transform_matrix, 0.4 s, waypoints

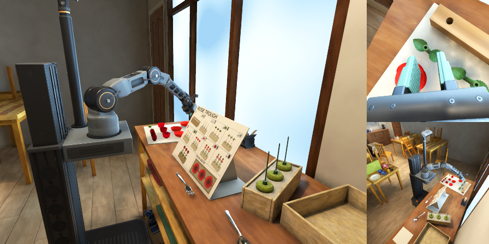R 674 379 109, 52 43 -74, 64 -77 0, 30. Base. Camera 94 -1040 500, 32 90 -28, 94 -33 0
matrix: 0.572 0.639 0.515 0.674 0.475 -0.769 0.427 0.379 0.669 0.001 -0.743 0.109; gripper: 0.030
base: 0.000 0.000 0.000

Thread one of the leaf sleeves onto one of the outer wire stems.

matrix: 0.571 0.639 0.516 0.700 0.475 -0.770 0.427 0.404 0.669 0.001 -0.743 0.075
